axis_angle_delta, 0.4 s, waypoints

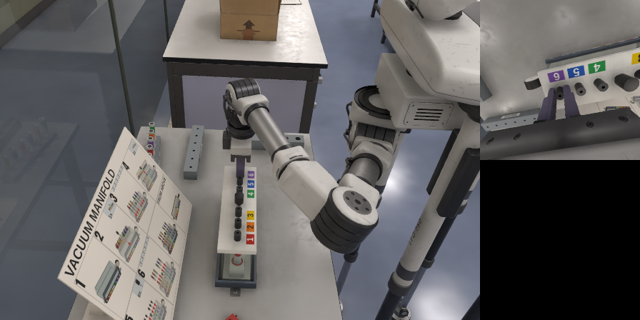R 557 17 149, -1 -1 -100, 0 100 -1, 15. Base. Camera 559 793 827, 0 -77 -64, -100 -3 3

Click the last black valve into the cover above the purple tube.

position: 0.0 0.0 -0.2; rotation: 0.83 0.19 -0.52 0.1; gripper: 3.0
base: -0.1 0.0 0.0
